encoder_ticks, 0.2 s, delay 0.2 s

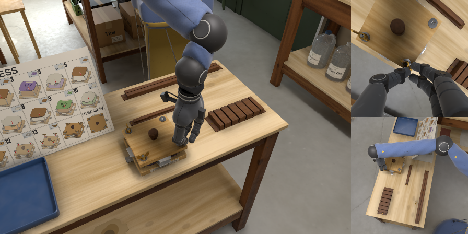R joints 110 9 -131 54 -75 40 -5, 996 -154 952, -7 -1 -100, -72 69 4, 0, tips 0 -8 176, 15 12 178, -15 9 177. Torso joints 603. Base. Camera 1572 -300 1626, -70 14 -70, 20 98 0
3305,2155,562,2661,1192,2500,1988,0,0,-8,176,15,12,178,-15,9,177,603,0,0,2048

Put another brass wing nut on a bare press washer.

3318,2198,599,2738,1227,2429,2043,44,0,-39,175,15,28,178,-15,28,178,603,0,0,2048
